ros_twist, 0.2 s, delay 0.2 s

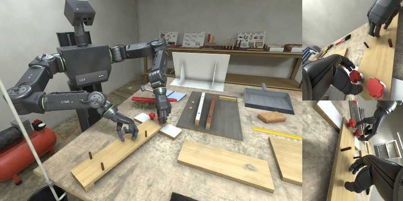R 615 -43 45, 42 -18 -89, 42 91 2, 28, tips 12 19 104, 20 60 106, 6 60 105, -8 34 56, -18 33 50. L 606 146 60, -1 0 -100, -92 39 1, 46, tips 13 -10 104, 20 -68 105, 5 -69 105, -9 -34 55, -18 -33 50. Base. Camera 1089 -268 476, -72 53 -45, 61 79 -3

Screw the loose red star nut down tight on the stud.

right_twist: {linear: {x: 0.000, y: 0.000, z: 0.000}, angular: {x: 0.00, y: 0.00, z: 0.00}}
right_gripper: {position: 0.030}
right_thumb: {thumb_x: 0.000, thumb_y: 0.000, thumb_z: 0.000}
right_index: {index_x: 0.000, index_y: 0.000, index_z: 0.000}
right_middle: {middle_x: 0.000, middle_y: 0.000, middle_z: 0.000}
right_ring: {ring_x: 0.000, ring_y: 0.000, ring_z: 0.000}
right_little: {little_x: 0.000, little_y: 0.000, little_z: 0.000}
left_twist: {linear: {x: 0.001, y: 0.003, z: 0.002}, angular: {x: -0.01, y: -0.01, z: 1.61}}
left_gripper: {position: 0.046}
left_thumb: {thumb_x: 0.000, thumb_y: 0.000, thumb_z: 0.000}
left_index: {index_x: 0.000, index_y: 0.000, index_z: 0.000}
left_middle: {middle_x: 0.000, middle_y: 0.000, middle_z: 0.000}
left_ring: {ring_x: 0.000, ring_y: 0.000, ring_z: 0.000}
left_little: {little_x: 0.000, little_y: 0.000, little_z: 0.000}
cmd_vel: {linear: {x: 0.000, y: 0.000}, angular: {z: 0.00}}
